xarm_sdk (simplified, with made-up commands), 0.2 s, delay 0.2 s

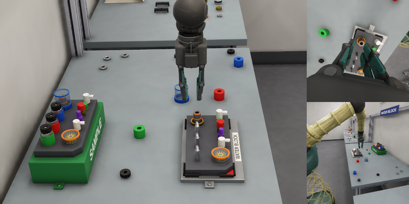R 755 -135 1000, 0 1 -100, -90 45 0, 27. Camera 1275 919 1684, -31 -80 -52, -92 39 -5
arm.set_servo_cartesian([755.0, -135.0, 1000.4, -180.0, 0.6, -116.5])
arm.set_gripper_position(202)

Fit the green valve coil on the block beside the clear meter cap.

arm.set_servo_cartesian([842.3, -168.0, 985.0, -180.0, 0.1, -117.0])
arm.set_gripper_position(391)
